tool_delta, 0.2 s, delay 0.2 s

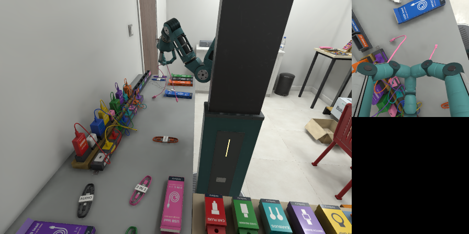R -54 303 1082, -2 97 25, 47 23 -85, 0, tips 0 -7 138, 7 4 138, -8 5 138. Base. Camera 580, 1 53 85, 100 -1 0

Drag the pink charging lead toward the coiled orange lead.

R476553538491503480500t500509493i487492490m513492490 B500500500
